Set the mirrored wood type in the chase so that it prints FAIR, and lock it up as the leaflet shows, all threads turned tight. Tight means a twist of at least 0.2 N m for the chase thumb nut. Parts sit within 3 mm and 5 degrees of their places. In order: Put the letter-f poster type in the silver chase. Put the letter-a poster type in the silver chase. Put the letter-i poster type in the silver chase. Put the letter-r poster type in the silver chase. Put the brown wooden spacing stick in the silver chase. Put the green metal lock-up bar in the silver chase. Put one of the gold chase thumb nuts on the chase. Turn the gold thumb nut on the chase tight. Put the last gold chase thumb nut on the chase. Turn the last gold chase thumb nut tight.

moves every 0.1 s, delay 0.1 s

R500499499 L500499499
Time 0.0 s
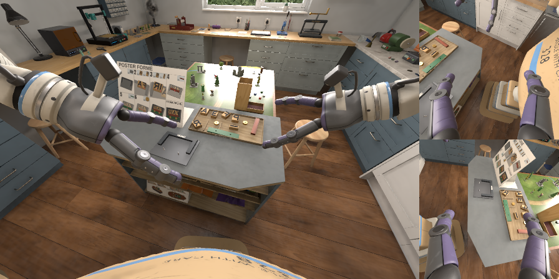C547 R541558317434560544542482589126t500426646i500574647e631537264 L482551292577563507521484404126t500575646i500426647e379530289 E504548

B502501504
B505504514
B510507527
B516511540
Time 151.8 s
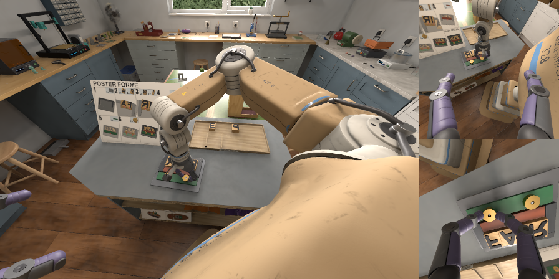C547 R477629318500600500413500550020t500482646i500519647e518536342 L443551261549563560584484448126t500575646i500426647e374531186 E458547

R501497499500475500500t500497500i500503500
R501498499500455500500t500496500i500505500e498491499
R502499500500446500500t500494500i500506500
R501499500500444500500
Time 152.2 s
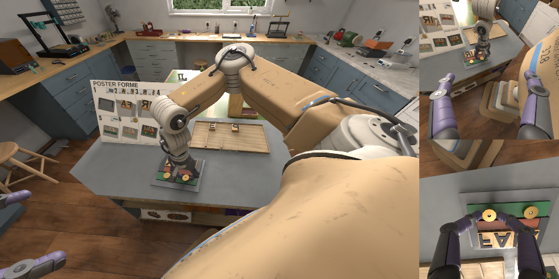C547 R477628318500600500401500516027t500478646i500522647e518534342 L443551261549563560584484448126t500575646i500426647e374531186 E458547

R501498500500443500500t500498500i500502500
R501499500500444500500e497490497
R501499499500444500500
R502498499500444500500
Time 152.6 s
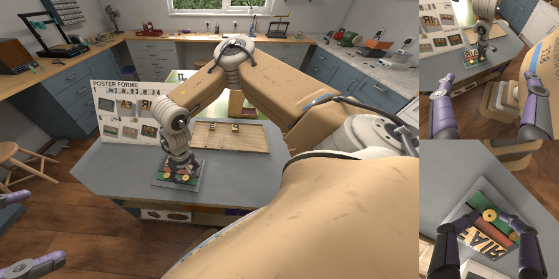C547 R477628318500600500421500439035t500474646i500526647e517530341 L443551261549563560584484448126t500575646i500426647e374531186 E458547

R502498500500443500500
R501499500501444500500
R501499500501444500500e495490495
R501499499500444500500
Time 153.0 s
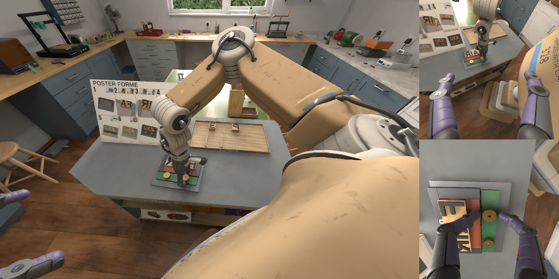C547 R477628318500600500492500400035t500474646i500526647e516527340 L443551261549563560584484448126t500575646i500426647e374531186 E458547

R501499499500443500500
R501499499500444500500
R502499500500445500500e496490495
R501498500500445500500e498496498
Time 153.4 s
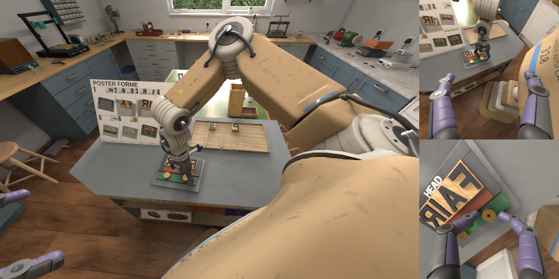C547 R477628318500600500568500426035t500474646i500526647e514523338 L443550261549563560584484448126t500575646i500426647e374531186 E458547

R501498500500444500500
R501499500500443500500
R501499500500443500500e500503501
R501499499500444500500
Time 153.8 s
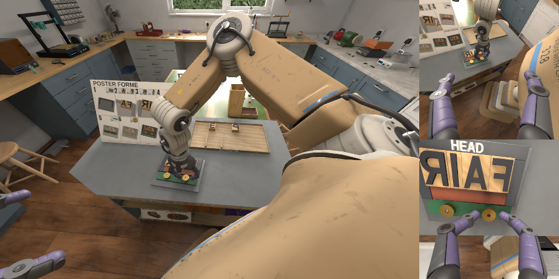C547 R477628318500600500600500499035t500474646i500526647e513522337 L443551261549563560584484448126t500575646i500426647e374531186 E458547

R502499500500444500500e501501501
R502499499500443500500
R502499500500444500500e499498499
R501498500500443500500e501503502
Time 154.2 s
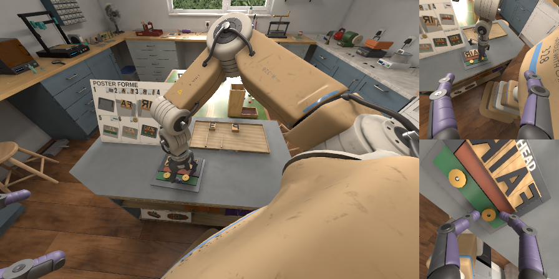C547 R477628318500600500569500572035t500474646i500526647e514522337 L443551261549563560584484448126t500575646i500426647e374531186 E458547

R501499500500445501500
R501499500500445500500
R501499500500444500500
R501499499500447500500
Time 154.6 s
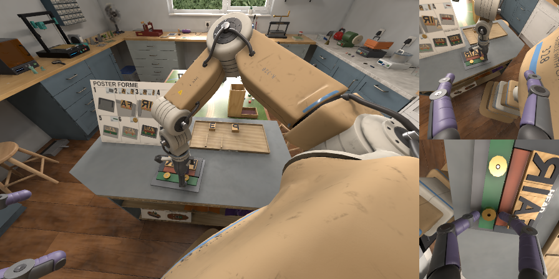C547 R477628318500600500494500600035t500474646i500526647e513522337 L443551261549563560584484448126t500575646i500426647e374531186 E458547

R502499499500466500500
R501498500500488500500
hold
R501499500
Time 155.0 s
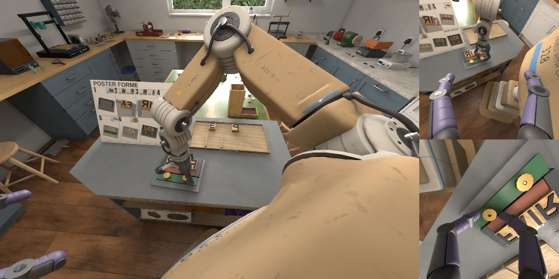C547 R477628318500600500446500584035t500474646i500526647e512520335 L443551261549563560584484448126t500575646i500426647e374531186 E458547

Rt500505500i500494499
R501499500500502501500
R501499500500503501500t500505500i500494500
R501500500500504500500t500505500i500495500
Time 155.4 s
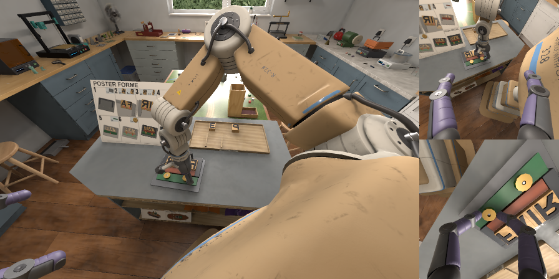C547 R477628318499600500447499585026t500478646i500521646e513520336 L443551261549563560584484448126t500575646i500426647e374531186 E458547

R501499500500508500500t500500499i500495500
R501499499500525500500t500503499i500496499
R501499499499543500500t500507497i500491496
R502499499499552500500t500511496i500486494
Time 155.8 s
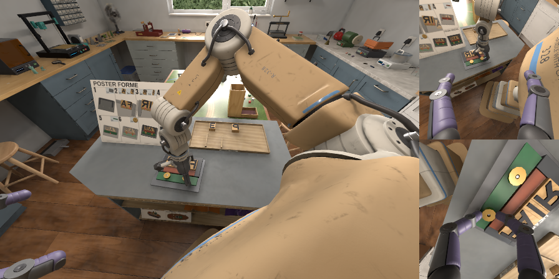C547 R477628318500600500471500596023t500480646i500519647e513521336 L443551261549563560584484448126t500575646i500426647e374531186 E458547

R502499500500554500500t500509497
R502499500500554500500t500509497e502507503
R502499500500554500500
R502499499500554500500
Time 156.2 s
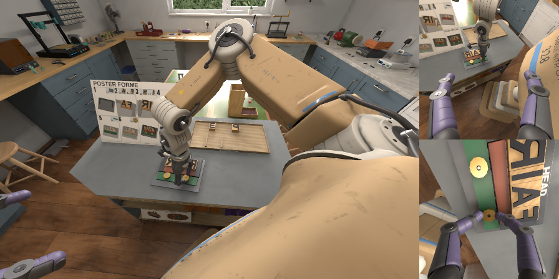C547 R477628318500600500548501588020t500481645i500518646e515524338 L443551261549563560584484448126t500575646i500426647e374531186 E458547

R502498499500553500500
R501498499500554500500
R501499499500555500500
R501499500500553500500e500506501
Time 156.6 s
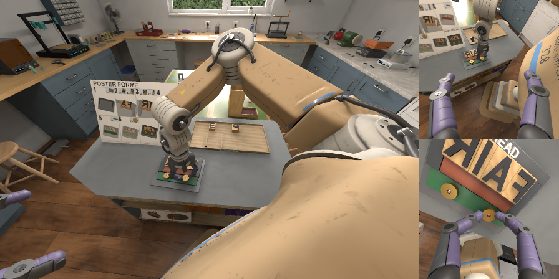C547 R477628318499600500596501528020t500481645i500518646e516528340 L443551261549563560584484448126t500575646i500426647e374531186 E458547

R502498500500555500500
R501498499500554500500
R501499499500555500500
R501499500500555500500
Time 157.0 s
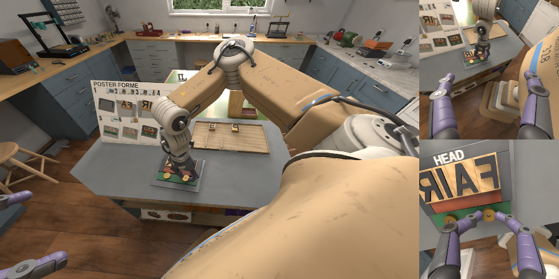C547 R477629318499600500587500451020t500481645i500518646e517532341 L443552261549563560584484448126t500575646i500426647e374531186 E458547

R501498500500554500500
R501498500499554500500e501506501 Le500502501
R501499500499554500500
R501498500500555500500e500501500
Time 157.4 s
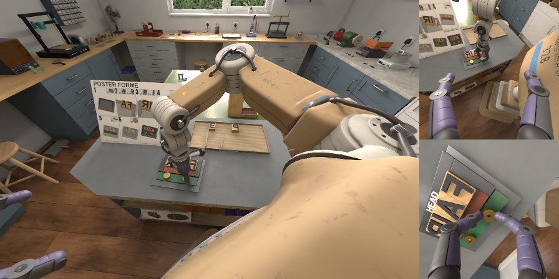C547 R477628318500600500527500404020t500482645i500518646e518535342 L443551261549563560584484448126t500575646i500426647e374531186 E458547

R501498500500555500500e499497500
R501498499500554500500
R501499499500554500500e499502500
R501499500500553500500e498497498
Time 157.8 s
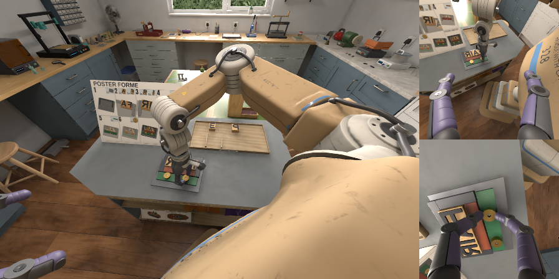C547 R477629318500600500449500414020t500482645i500518646e518535342 L443551261549563560584484448126t500575646i500426647e374531186 E458547

R501498500500553500500
R501498500499555500500e501502501 Le500501501
R501498500499554500500e500496500
R502498500500554500500
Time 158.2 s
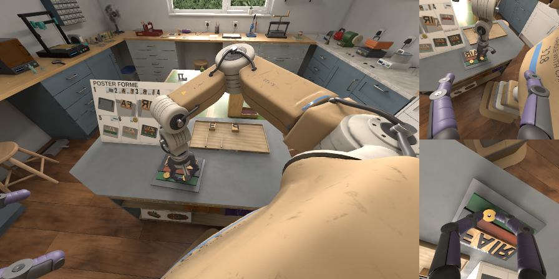C547 R477628318500600500403500476020t500482645i500518646e518535342 L443551261549563560584484448126t500575646i500426647e374531186 E458547

R501498500500554500500
R501498500500554500500
R502498500500550500500e502505501
R502499500500532501500
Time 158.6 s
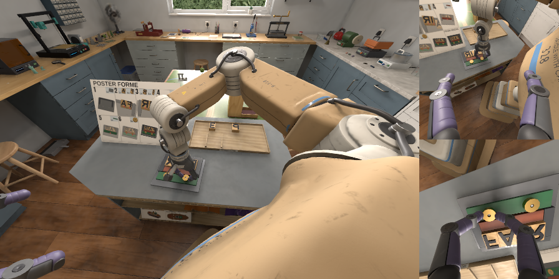C547 R477628318500600500414500552020t500482645i500518646e519537342 L443551261549563560584484448126t500575646i500426647e374531186 E458547

hold
R502498500500502500500
hold
hold
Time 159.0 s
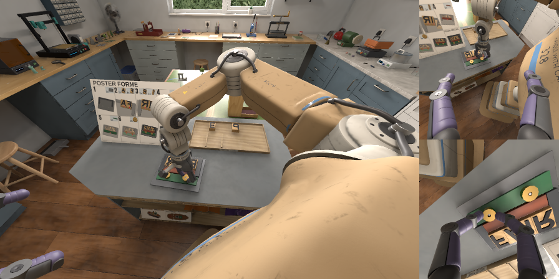C547 R477628318500600499426500567020t500482645i500518646e519537342 L443550261549563560584484448126t500575646i500426647e374531186 E458547

R501498500501498500500t500506498i500489496
R501498500501493500500t500502499i500496499
R502498500500475500500t500499500i500501500
R502499500500457500500t500497500i500503500
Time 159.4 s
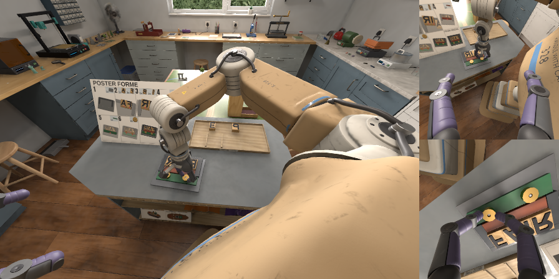C547 R477628318500600500421500561022t500481645i500519646e519537342 L443550261549563560584484448126t500575646i500426647e374531186 E458547

R501499500500448501500t500496500i500505500e499493499
R501499499500446500500
R501498499500446500500t500498500
R501499499500446500500t500498500e498492499
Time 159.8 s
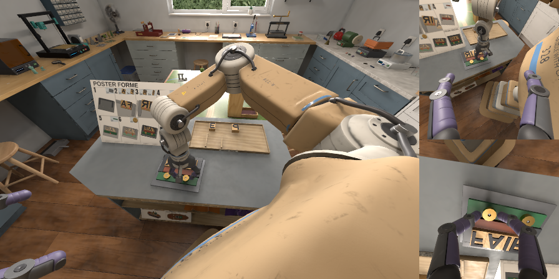C547 R477629318500600500401500489030t500477645i500524646e518535342 L443551261549563560584484448126t500575646i500426647e374531186 E458547

R502499500500447500500i500501500
R501499500500446500500
R501499499500446500500i500501500e497490497
R501498499500446501500t500499500
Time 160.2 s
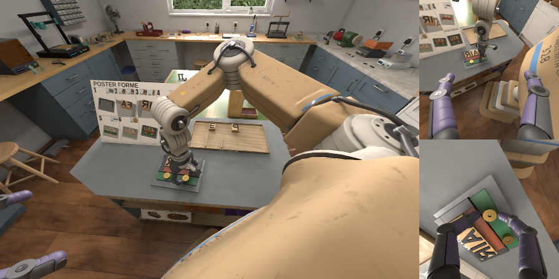C547 R477629318500600500437500422033t500475646i500525646e517532341 L443551261549563560584484448126t500575646i500426647e374531186 E458547

R501498499500446500500
R501498500500446500500
R501499500500445500500
R501499499500446501500e496491496
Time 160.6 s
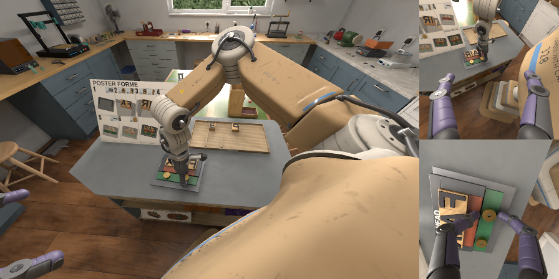C547 R477628318500600500512500401034t500474646i500525647e516527340 L443550261549563560584484448126t500575646i500426647e374531186 E458547

R502499500501446500500
R501499500501446500500
R501499500500447500500
R501499499500446501500
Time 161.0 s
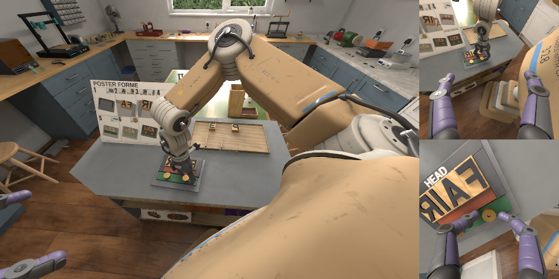C547 R477629318500600500579500438034t500474646i500525647e514524338 L443551261549563560584484448126t500575646i500426647e374531186 E458547

R502498500500445501500e500498499
R501498500500445500500
R501499500500446500500e500500500
R501499499500447500500e500502501
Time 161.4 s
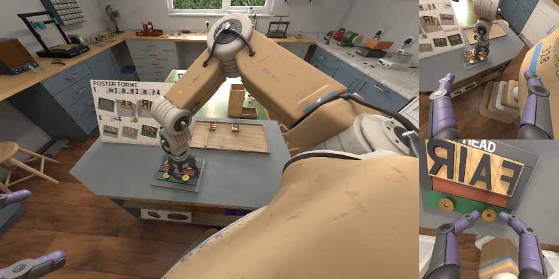C547 R477628318500600500599500514034t500474646i500525647e514522337 L443551261549563560584484448126t500575646i500426647e374531186 E458547

R502499499500447500500
R501499500500446501500e501501501
R502499500500446501500
R502499500501447500500
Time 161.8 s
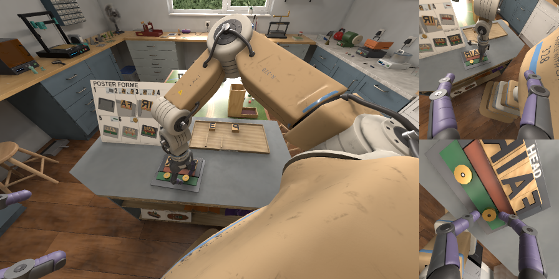C547 R477628318499600500559501580034t500474646i500525647e514523337 L443551261549563560584484448126t500575646i500426647e374531186 E458547

R501499500501446500500e499502500
R501498499500446500500
R501499500500446500500
R501499500500450500500
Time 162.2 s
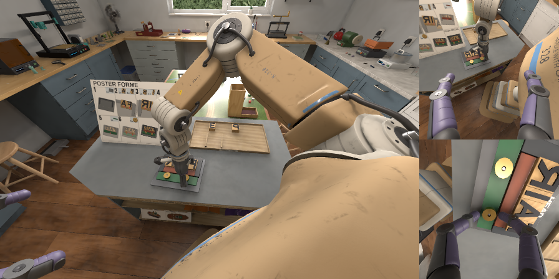C547 R477628318500600500485500599034t500474646i500525647e514522337 L443551261549563560584484448126t500575646i500426647e374531186 E458547

R501499500500467500500
hold
hold
hold
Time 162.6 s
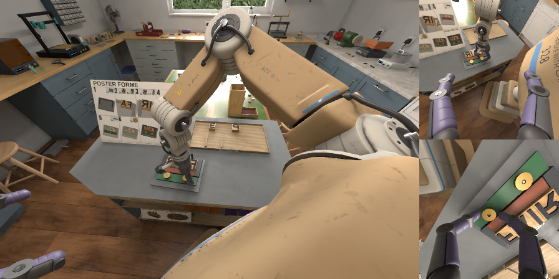C547 R477628318500600500448500586034t500474646i500525647e513520336 L443551261549563560584484448126t500575646i500426647e374531186 E458547

R501498499500502500500t500504500i500495500
R501498499500503500500
R501499499500504500500i500495500
R501499499500508500500t500504500i500495500
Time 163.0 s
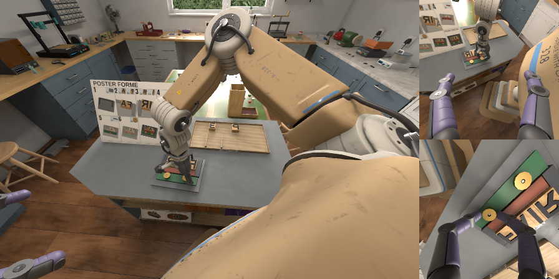C547 R477628318500600500451500587027t500478645i500521647e513520336 L443551261549563560584484448126t500575646i500426647e374531186 E458547

R501499499500525500500i500499500
R501499500500544500500t500504501
R501499500500555500500t500501499i500494498
R502499500500556501500t500504498i500489496
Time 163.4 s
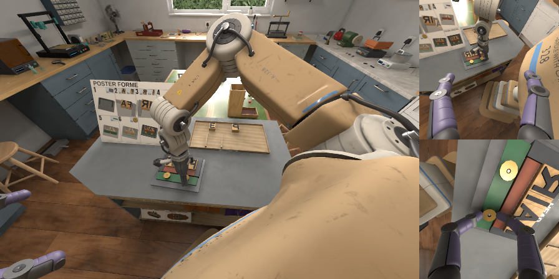C547 R477628318500600500495500600023t500481646i500520647e514522337 L443551261549563560584484448126t500575646i500426647e374531186 E458547

R502499500500555500500t500508497i500485495
R501499499500556500500t500509497
R501498499500556500500e501507502
R501498499500556500500
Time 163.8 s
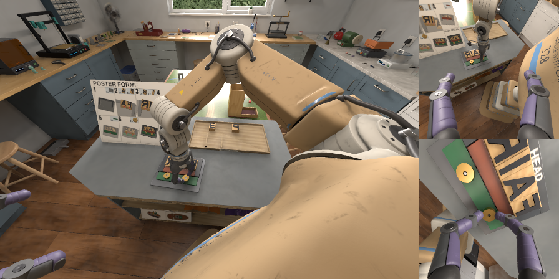C547 R477628318500600500570500572021t500481645i500518646e516527339 L443551261549563560584484448126t500575646i500426647e374531186 E458547

R501499499500557500500i500486495
R501499499500556500500
R501498499500555500500
R501499499500556500500e501506501
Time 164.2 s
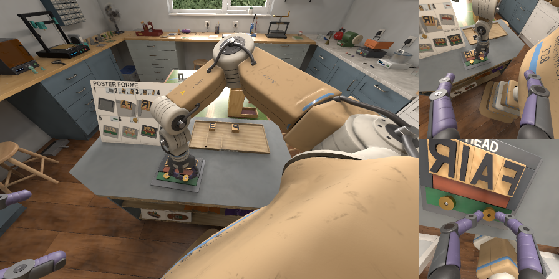C547 R477628318500600500600500497021t500481645i500518646e517530341 L443551261549563560584484448126t500575646i500426647e374531186 E458547

R501499499500557500500 Le500499498
R501498499500556500500
R501498499500556500500
R501499500500557500500
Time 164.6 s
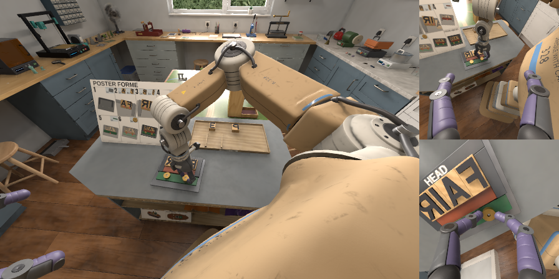C547 R477628318500600500566500425021t500481645i500518646e518533341 L443551261549563560584484448126t500575646i500426647e374530185 E458547

R501499500500557500500e500502501
R501499499500557500500e498497499
R501498499500557500500
R501498500499556500500e500501500 Le500502501
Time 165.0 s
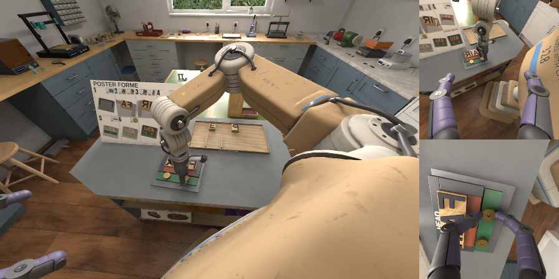C547 R477629318500600500489500401021t500481645i500518646e518535342 L443551261549563560584484448126t500575646i500426647e374531185 E458547

R501499500499557500500e500498500
R501498500500556500500
R501498500500556500500e501505501
R501499500500556500500e499499500
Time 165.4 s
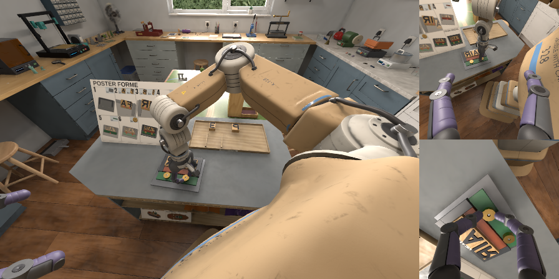C547 R477628318500600500420500440021t500481645i500518646e518534342 L443551261549563560584484448126t500575646i500426647e374530185 E458547

R502499500500557500500
R502498500500555500500
R502499500500556500500e502507501
R502499499500553500500e499497500
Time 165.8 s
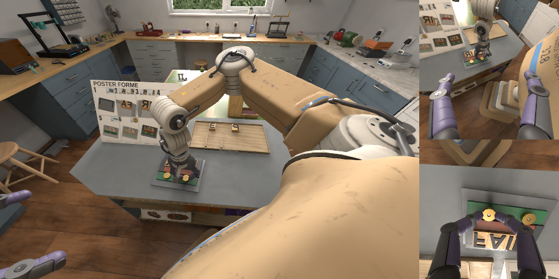C547 R477628318500600500402500518021t500481645i500518646e518536342 L443551261549563560584484448126t500575646i500426647e374530185 E458547

R502498499500534500500
R502498499500513500500
hold
hold
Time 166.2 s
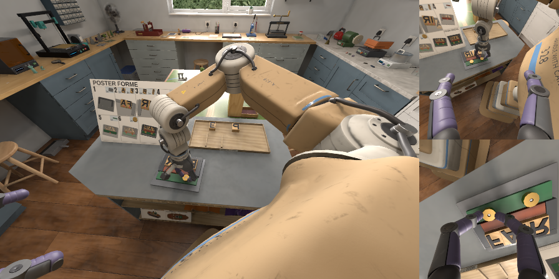C547 R477628318500600500417500556021t500481645i500518646e518535342 L443550261549563560584484448126t500575646i500426647e374530185 E458547

R502499499500498500500t500506498i500489496
R501499500500493500500t500502499i500496499
R501499500500474500500t500499500i500501500e498495499
R502498499500455501500t500497500i500503500
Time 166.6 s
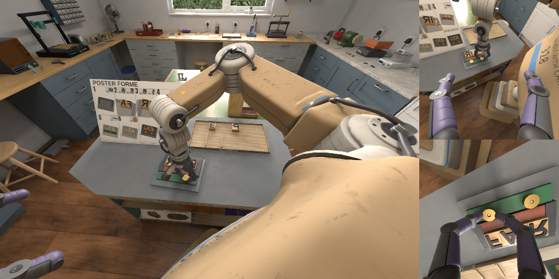C547 R477628318500600500413500549022t500480645i500518646e518535342 L443550261549563560584484448126t500575646i500426647e374530185 E458547

R502499499500445501500t500495500i500505500
R501499500500444500500e497491497
R500499500500445500500t500498500
R501499500500445500500i500502500
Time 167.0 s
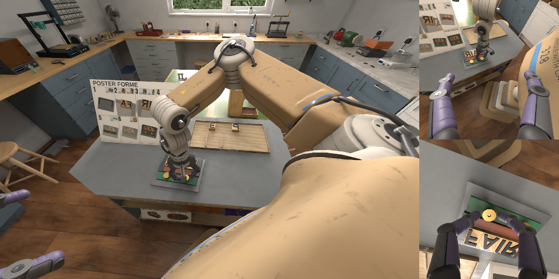C547 R477628318500600500404500473031t500476645i500523646e517531341 L443550261549563560584484448126t500575646i500426647e374530185 E458547

R502498499500443500500t500499500e497490497
R501498499500444500500
R501499500500444500500i500501500
R501499500500444500500
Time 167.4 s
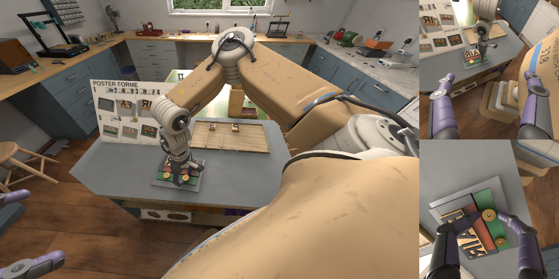C547 R477628318500600500455500411034t500475645i500525647e516528340 L443551261549563560584484448126t500575646i500426647e374530185 E458547

R501498500500444500500e495490495
R501499499500445500500
R501499500500444501500
R502499500500444501500
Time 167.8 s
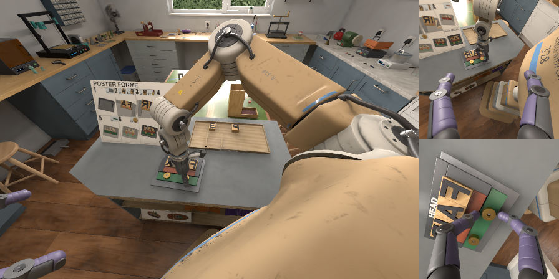C547 R477628318500600500535500406034t500475645i500525647e514525338 L443551261549563560584484448126t500575646i500426647e374530185 E458547

R502499500500443501500
R501499499501443500500e497499498
R501498499501445500500
R501499500500444500500e501501501
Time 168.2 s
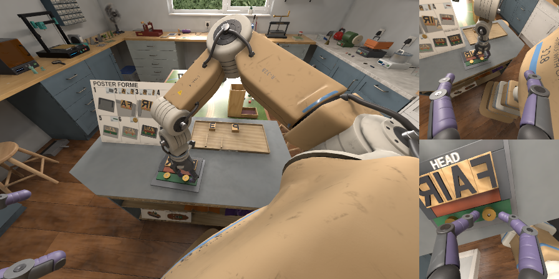C547 R477628318500600500593500463034t500475645i500525647e514523337 L443551261549563560584484448126t500575646i500426647e374530185 E458547

R502499500500444500500
R502499500500445500500e501500501
R501498500500445500500e500502501
R501499500500443500500
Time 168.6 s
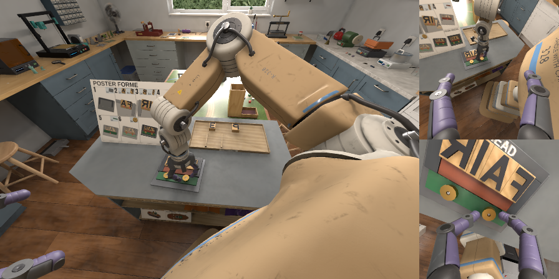C547 R477628318500600500591500542034t500475646i500525647e514522337 L443551261549563560584484448126t500575646i500426647e374530185 E458547

R501499499500443501500e500501500
R501499499500444501500
R502499500500444500500e501501501
R501499500500443500500e500503501
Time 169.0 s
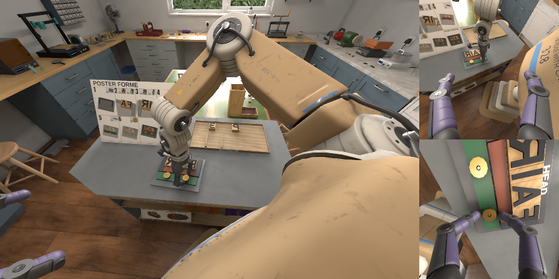C547 R477628318500600500530500595034t500475645i500525647e514522337 L443551261549563560584484448126t500575646i500426647e374530185 E458547

R501499500500443500500
R501499500500448500500
R502499499500467500500
R501498499
